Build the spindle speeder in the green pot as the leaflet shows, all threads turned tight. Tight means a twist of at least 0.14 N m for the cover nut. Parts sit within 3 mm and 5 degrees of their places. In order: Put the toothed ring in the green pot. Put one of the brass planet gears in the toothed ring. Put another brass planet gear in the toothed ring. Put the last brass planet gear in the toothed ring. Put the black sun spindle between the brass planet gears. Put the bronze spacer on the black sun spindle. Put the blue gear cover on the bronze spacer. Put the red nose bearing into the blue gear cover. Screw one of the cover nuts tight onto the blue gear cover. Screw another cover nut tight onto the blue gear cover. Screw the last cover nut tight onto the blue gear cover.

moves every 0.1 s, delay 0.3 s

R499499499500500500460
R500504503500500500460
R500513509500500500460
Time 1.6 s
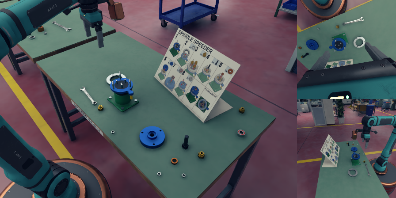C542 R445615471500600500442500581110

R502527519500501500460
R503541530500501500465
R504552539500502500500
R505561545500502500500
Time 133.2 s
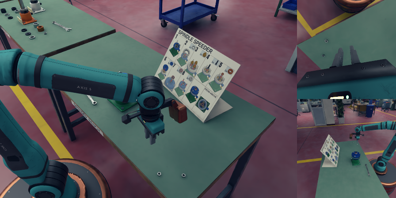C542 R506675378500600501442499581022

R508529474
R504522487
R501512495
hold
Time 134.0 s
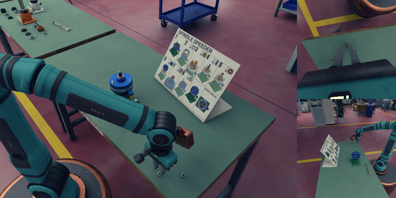C542 R512689362500600500428500570022

hold
hold
R499499501
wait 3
R498506500500500499503
R498514500
R498518500
R499517500500499500500
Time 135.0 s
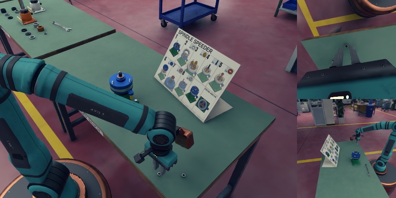C542 R512690362500600500428500570025

R499511500
hold
hold
hold
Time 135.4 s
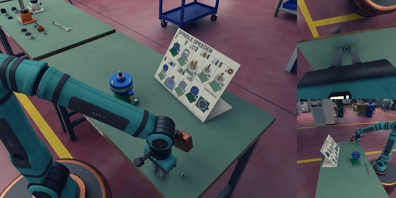C542 R512696362500600500428500569025

R499499500500500500484
hold
hold
hold
R499497501
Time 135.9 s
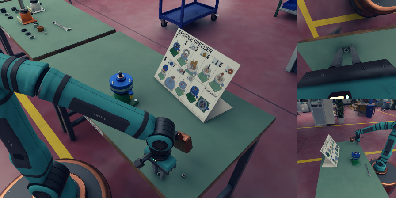C542 R512696362500600500428500569012

R499488502500499500496
R498477506500495499500
R493466520500486499500
R486461538500476500500
R481461556500465500500
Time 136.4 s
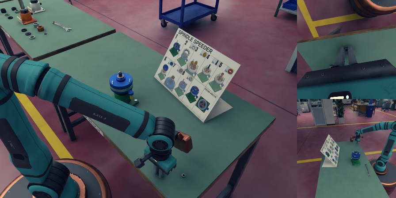C542 R512695362500600500427500569012

R478463567500456500500
R477468571501450500500
R476471571501446501500
R477473569501445501500
